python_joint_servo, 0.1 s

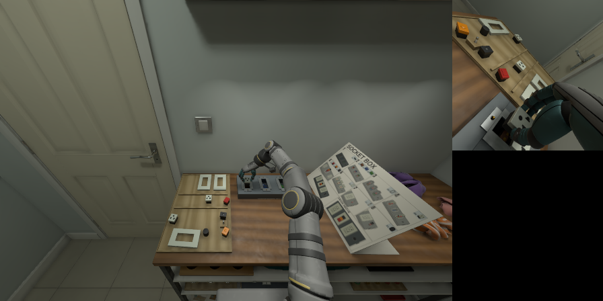R joints 19 64 36 40 5 82 -92, 599 44 99, 0 0 -100, 0 100 0, 25, tips 13 20 104, 20 58 105, 6 58 105. Torso joints 536. Base. Camera 29 158 677, 82 0 -57, 0 -100 0
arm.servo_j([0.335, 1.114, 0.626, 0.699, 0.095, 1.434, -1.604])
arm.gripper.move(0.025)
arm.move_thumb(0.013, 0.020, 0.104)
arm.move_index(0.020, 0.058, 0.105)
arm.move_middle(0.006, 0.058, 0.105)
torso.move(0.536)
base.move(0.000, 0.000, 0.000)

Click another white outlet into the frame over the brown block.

arm.servo_j([0.333, 1.124, 0.622, 0.687, 0.091, 1.441, -1.613])
arm.gripper.move(0.010)
arm.move_thumb(0.014, 0.034, 0.101)
arm.move_index(0.020, 0.051, 0.104)
arm.move_middle(0.005, 0.051, 0.103)
